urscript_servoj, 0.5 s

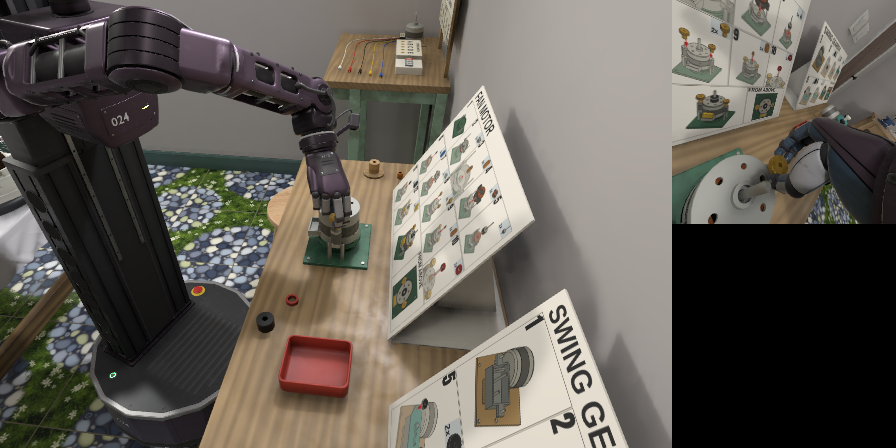R joints 109 -2 -126 81 84 -78 126, 558 16 111, 1 0 -100, 71 -70 1, 19, tips 11 23 104, 20 55 105, 5 55 105, -9 35 50, -18 34 45. Torso joints 631. Base. Camera 825 -517 578, -35 69 -63, 89 45 0
servoj([1.9074, -0.0282, -2.2022, 1.4060, 1.4612, -1.3670, 2.1909])
rq_move(195)
set_thumb([0.011, 0.023, 0.104])
set_index([0.020, 0.055, 0.105])
set_middle([0.005, 0.055, 0.105])
set_ring([-0.009, 0.035, 0.050])
set_little([-0.018, 0.034, 0.045])
set_torso([0.631])
set_base([0.000, 0.000, 0.0000])

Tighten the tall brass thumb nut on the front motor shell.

servoj([1.9035, -0.0281, -2.2000, 1.3973, 1.4647, -1.3717, 2.1828])
rq_move(164)
set_thumb([0.011, 0.019, 0.104])
set_index([0.020, 0.060, 0.105])
set_middle([0.005, 0.060, 0.105])
set_ring([-0.009, 0.035, 0.049])
set_base([0.000, 0.000, -0.0004])
